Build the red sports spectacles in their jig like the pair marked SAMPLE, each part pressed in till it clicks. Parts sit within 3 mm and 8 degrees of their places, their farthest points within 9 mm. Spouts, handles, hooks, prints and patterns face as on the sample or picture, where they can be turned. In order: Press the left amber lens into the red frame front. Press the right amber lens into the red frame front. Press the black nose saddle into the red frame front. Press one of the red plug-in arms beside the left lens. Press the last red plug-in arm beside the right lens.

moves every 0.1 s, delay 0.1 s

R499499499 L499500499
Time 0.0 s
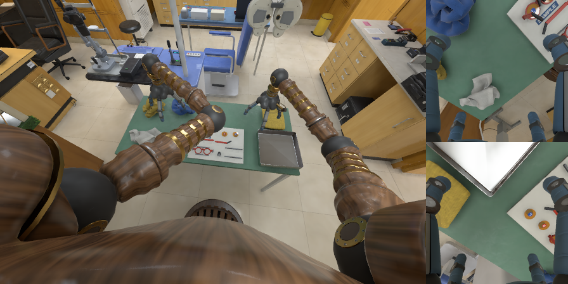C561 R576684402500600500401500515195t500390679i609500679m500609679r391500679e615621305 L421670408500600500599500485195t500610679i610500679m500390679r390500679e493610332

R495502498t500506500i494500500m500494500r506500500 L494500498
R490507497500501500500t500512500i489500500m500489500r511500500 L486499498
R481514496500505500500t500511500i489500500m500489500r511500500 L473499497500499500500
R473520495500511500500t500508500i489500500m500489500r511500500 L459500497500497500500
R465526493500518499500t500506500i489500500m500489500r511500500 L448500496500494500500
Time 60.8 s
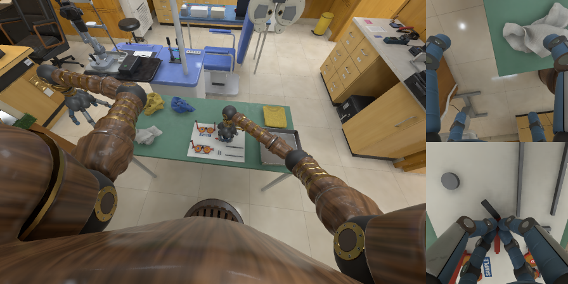C561 R517722378500600500418500442008t500487679i514503680m502515679r487498679e588643301 L316670386500600500589500546195t500610679i610500679m500390679r390500679e415599351

R494487493501517505500
R493490491500527509500
R493492491499532513500e499520474
R495493492498533516500e499522469
R497495493496532519500e496523465
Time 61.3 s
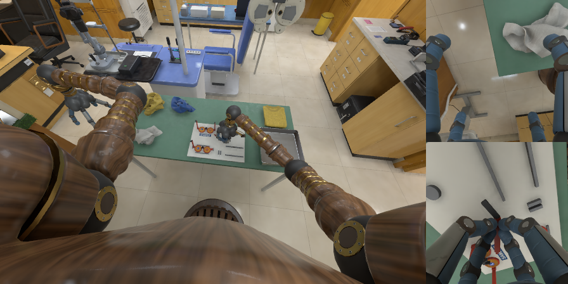C561 R514716375488599502404489476008t500487679i514503680m502515679r487498679e588650292 L316670386500600500589500546195t500610679i610500679m500390679r390500679e415599351

R497496493494531521500
R497497494492531521500
R497497494490530522500
R497496494488528522500
R497496493485527522500
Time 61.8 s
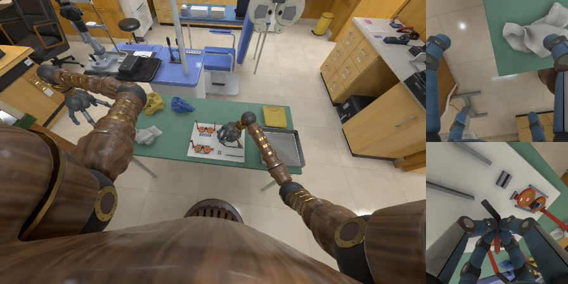C561 R510714372450586507423452541008t500487679i514503680m502515679r487498679e583663271 L316670386500600500589500546195t500610679i610500679m500390679r390500679e414599351

R497497493483525522500
R497498494482524523500
R496497494480522523500
R496497493479520523500
R497497493477518524500
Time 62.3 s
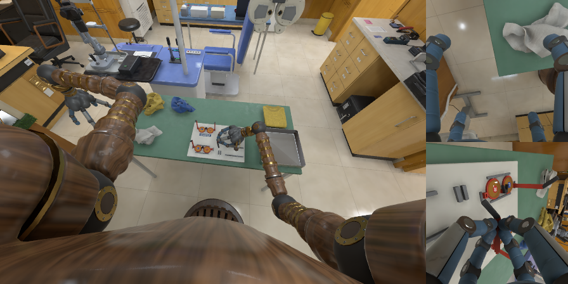C561 R506711369422562510474453584008t500487679i514503680m502515679r487498679e574669258 L316670386500600500589500546195t500610679i610500679m500390679r390500679e414600352

R496498493475517524500
R496497494474515524500
R495498494474512524500
R496497494473510523500
R496497493471508522500
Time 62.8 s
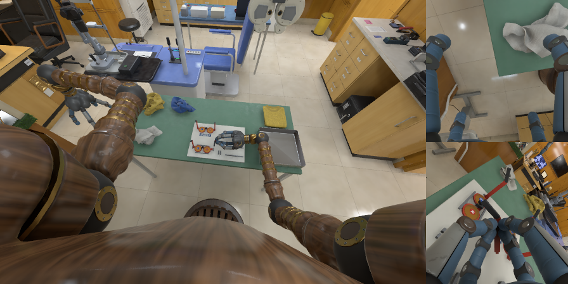C561 R503709366405528513513498599008t500487679i514503680m502515679r487498679e570670254 L316670386500600500589500546195t500610679i610500679m500390679r390500679e414600352

R495497492469506520500e505498506
R493496492468504518500
R492495491468503514500
R490495489470502510500
R490498490480501505500
